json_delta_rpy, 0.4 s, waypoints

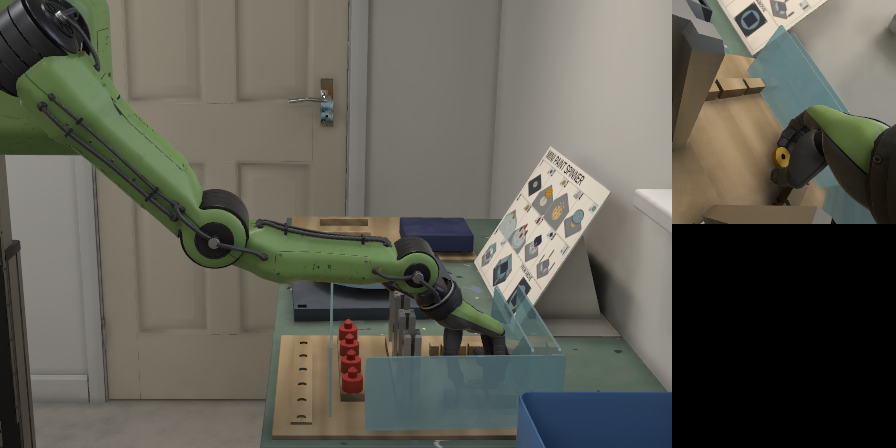R 679 -70 24, 8 -16 -98, 91 42 0, 34, tips 15 22 124, 24 71 125, 7 70 125, -10 40 66. Base. Camera 448 -1366 627, 1 96 -27, 100 -1 1

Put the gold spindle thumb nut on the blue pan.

{"arm": {"position": {"x": 1.6, "y": -0.4, "z": -0.7}, "rotation": {"roll": 0.0, "pitch": 0.3, "yaw": -0.1}, "grip": 0.24, "thumb": {"thumb_x": 0.0, "thumb_y": 5.0, "thumb_z": 0.0}, "index": {"index_x": 0.0, "index_y": -5.0, "index_z": 0.0}, "middle": {"middle_x": 0.0, "middle_y": -4.6, "middle_z": -0.1}, "ring": {"ring_x": 0.0, "ring_y": 0.0, "ring_z": -0.1}}}
